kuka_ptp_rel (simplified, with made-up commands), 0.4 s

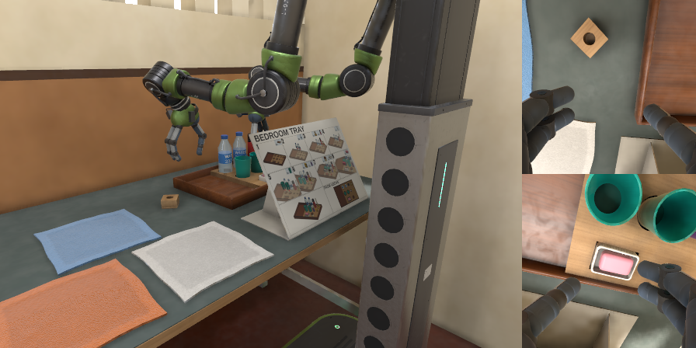R joints -22 10 86 35 -101 91, 464 -14 164, -2 -10 -99, 46 -88 9, 54, tips 0 -36 145, 12 35 147, -12 35 146. L joints 20 4 96 40 -109 83, 471 289 182, 0 0 -100, 3 -100 0, 66, tips 0 42 145, 12 -41 146, -12 -41 146. Torso joints 813. Base. Camera -427 836 448, 69 -66 -31, -69 -72 0

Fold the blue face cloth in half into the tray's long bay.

R: PTP_REL {A1 -2.25, A2 0.64, A3 1.20, A4 -0.05, A5 10.53, A6 13.39}
R: GRIP(54.7)
L: GRIP(66.5)
